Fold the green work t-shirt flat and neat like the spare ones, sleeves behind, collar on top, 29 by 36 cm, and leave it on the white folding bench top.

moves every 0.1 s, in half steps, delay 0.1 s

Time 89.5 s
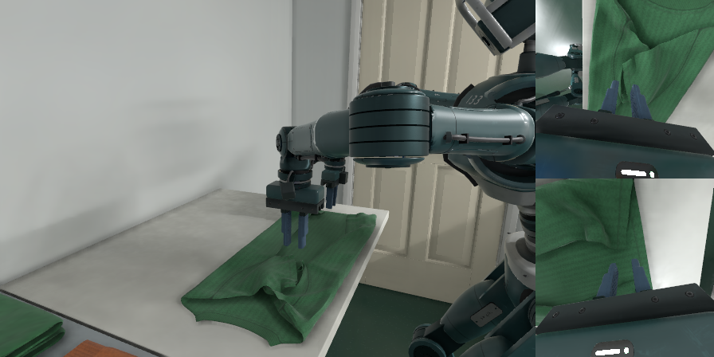C514 R549596531495600502549500587025e613510558 L511583423500600500410500545022e532514352

R503466483497512495500
R501470484497512495500
R498472487498510496500
R498476492498508496500
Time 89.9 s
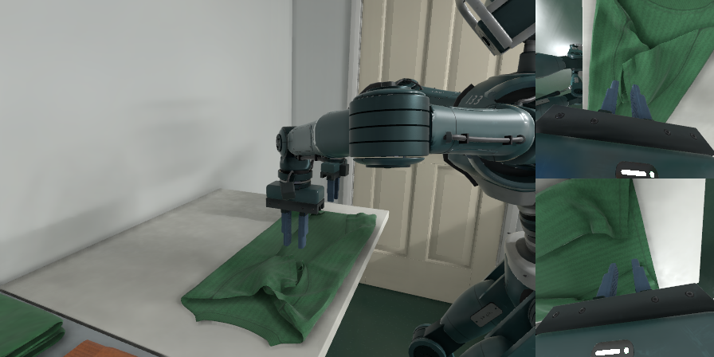C514 R549590528499600501556500583025e613507557 L511583423500600500411500545022e532514352

R499486494
hold
hold
hold
R500496500 L500496500
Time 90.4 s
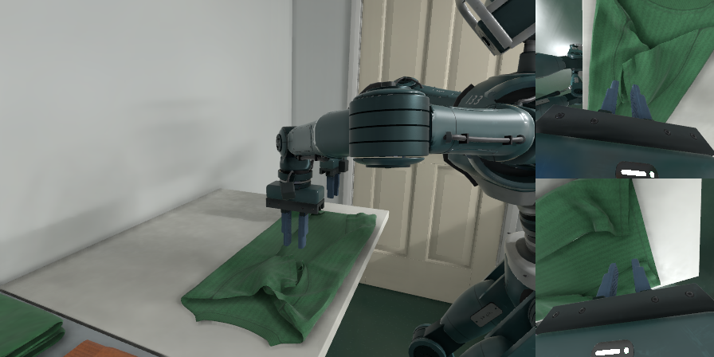C514 R549588527500600500557500582025e613507557 L511583423500600500411500545022e532514352

R500484500e500480500 L500482500e499480503
R500466500e500460500 L500466500e499462503
R500452500e500448500 L500452500e499450503
R501446502e503448501 L499448498e500450500
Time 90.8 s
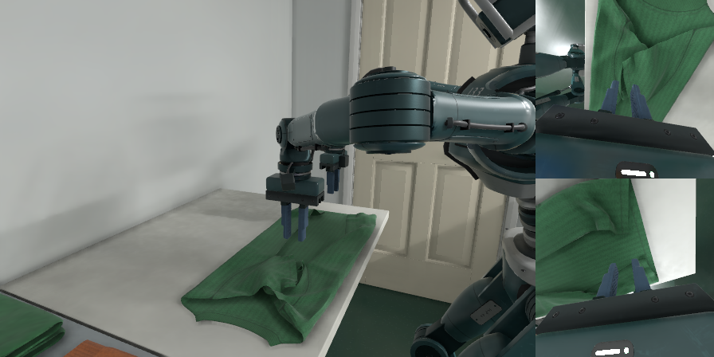C514 R549581527500600500557500582025e613500557 L511576423500600500410500545022e532507352

R500446500e503450501 L500446500e500452500
R500452500e502454499 L500452500e500454500
R500464500e500462500 L500464500e499462503
R500480500e498474501 L500480500e499474503
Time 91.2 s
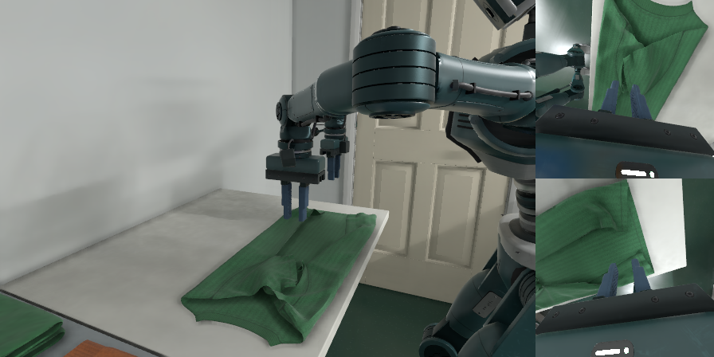C514 R549571527500600500557500582025e613490557 L511566423500600500411500545022e532498351

R500496500
hold
hold
hold
